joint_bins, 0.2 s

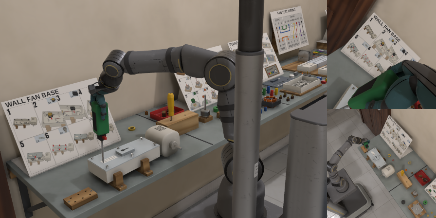R joints -45 3 -21 93 -22 50 42, 503 157 275, 4 4 -100, 99 -14 4, 36, tips 13 14 105, 18 63 105, 3 63 105. Torso joints 459. Base. Camera -447 729 703, 69 -62 -36, -68 -73 -5

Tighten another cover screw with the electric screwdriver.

127 126 129 131 125 128 133 66 128 128 128 128 128 128 128 128 128 128 128 128 128
